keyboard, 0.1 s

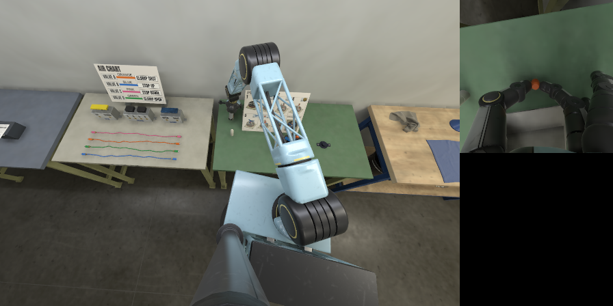R 23 1047 753, 1 100 6, 25 -6 97, 12, tips 0 -21 175, 30 108 169, 0 15 177, -30 107 170. Camera 1072, 0 92 38, 100 0 0

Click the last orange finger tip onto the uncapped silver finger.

> r13 x12 index 0 -3 2 ring 0 -2 1
